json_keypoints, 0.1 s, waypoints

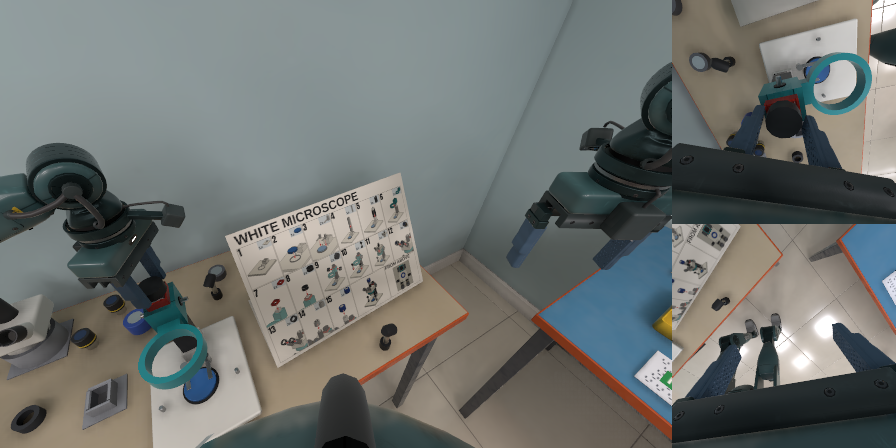R 369 -297 331, 0 1 -100, 0 -100 -1, 110. L 374 313 237, -1 0 -100, -100 -8 1, 46. Base. Camera 113 2 612, 75 2 -66, 2 -100 0
{"right": {"points": [368.8, -298.0, 450.5, 369.0, -232.2, 331.0, 369.0, -362.2, 330.0]}, "left": {"points": [374.9, 312.9, 357.3, 341.4, 310.5, 237.5, 406.9, 315.7, 237.1]}, "base": [0.0, 0.0, 0.000]}

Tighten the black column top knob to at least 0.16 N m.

{"right": {"points": [369.2, -297.5, 450.3, 369.2, -232.5, 330.3, 369.1, -362.5, 330.3]}, "left": {"points": [374.7, 313.2, 357.4, 351.8, 289.3, 237.5, 397.1, 337.0, 237.4]}, "base": [0.1, 0.0, 0.000]}
